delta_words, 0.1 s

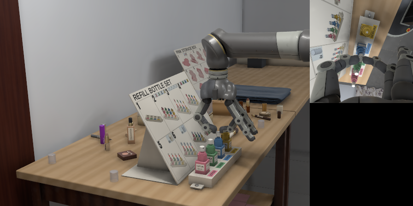R 189 429 1350, 1 100 -1, 95 -1 -30, 7, tips 0 -17 158, 30 108 170, 0 13 159, -30 105 172. Base. Camera 543, -1 24 97, 100 3 0

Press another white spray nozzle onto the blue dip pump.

R right 1 down 14 near 1 tipaway 0 close 7t500520487i500496503m500471481r500504498 B500500500
